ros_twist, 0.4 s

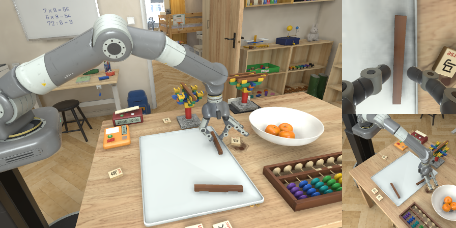R 758 -143 49, 6 -2 -100, 91 -40 6, 23, tips 0 -24 175, 30 123 159, 0 22 178, -30 123 158. Base. Camera 276 -743 552, 37 81 -45, 89 -44 -7

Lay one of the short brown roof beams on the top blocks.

twist: {linear: {x: 0.001, y: 0.000, z: -0.036}, angular: {x: 0.00, y: 0.01, z: 0.01}}
gripper: {position: 0.013}
thumb: {thumb_x: 0.000, thumb_y: 0.012, thumb_z: 0.000}
index: {index_x: 0.000, index_y: 0.000, index_z: 0.000}
middle: {middle_x: 0.000, middle_y: -0.016, middle_z: 0.000}
ring: {ring_x: 0.000, ring_y: 0.000, ring_z: 0.000}
cmd_vel: {linear: {x: 0.000, y: 0.000}, angular: {z: 0.000}}
